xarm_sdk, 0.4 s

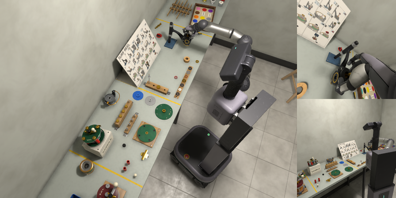R 607 -302 193, 2 3 -100, 100 -7 2, 28, tips 13 11 92, 13 66 92, 5 36 63, -8 34 55. Base. Camera -141 798 1515, 36 -34 -87, -68 -73 0
arm.set_servo_cartesian([607.4, -301.6, 193.3, 179.1, -1.8, 86.1])
arm.set_gripper_position(294)
arm.move_thumb(12.9, 10.9, 92.3)
arm.move_index(13.0, 66.5, 92.1)
arm.move_middle(5.2, 36.3, 62.8)
arm.move_ring(-8.2, 33.7, 55.4)
base.move(0.0, 0.0, 0.0)

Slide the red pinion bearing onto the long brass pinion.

arm.set_servo_cartesian([562.0, -217.6, 131.7, 178.2, -5.7, 67.4])
arm.set_gripper_position(202)
arm.move_thumb(13.0, 18.6, 89.4)
arm.move_index(13.5, 59.0, 89.8)
arm.move_middle(5.2, 36.3, 61.8)
arm.move_ring(-8.4, 33.7, 54.0)
base.move(0.0, -0.1, 0.0)
